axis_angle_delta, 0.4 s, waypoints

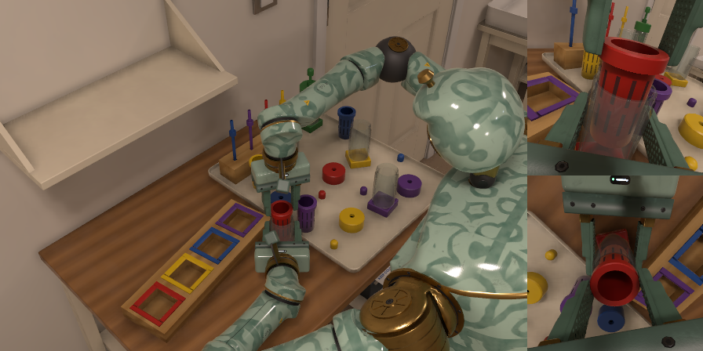R 475 4 155, 0 1 -100, 60 80 1, 48. L 477 -1 84, 59 -79 -13, -80 -60 0, 54. Base. Camera -66 707 1017, 48 -58 -66, -79 -61 -4

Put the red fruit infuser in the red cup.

right position: 0.0 0.0 -2.0; rotation: -0.01 -1.00 -0.02 0.1; gripper: 3.8
left position: 0.0 0.0 -0.1; gripper: 4.4
base: 0.0 0.0 0.0
